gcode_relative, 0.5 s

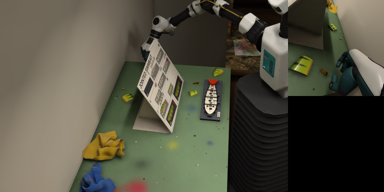R 458 -576 49, 4 4 -100, 86 50 6, 11, tips 18 28 106, 18 66 108, 6 43 74, -10 40 66, -22 39 59. Base. Camera 1012 1118 1226, -22 -75 -63, -94 32 -5

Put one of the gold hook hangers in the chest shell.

G91 G1 X-0.7 Y-1.6 Z-8.8 A-0.3 B0.1 C-0.6 S11.6
